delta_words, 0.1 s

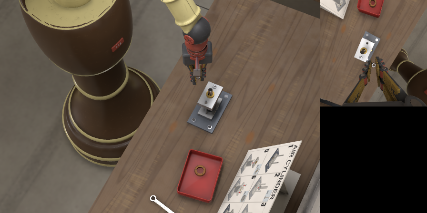R 6 1578 863, 0 100 0, -100 0 -1, 12. Camera 1767, -7 90 43, 100 8 0

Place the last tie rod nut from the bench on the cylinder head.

R right 16 up 10 near 40 ccw 20 close 3
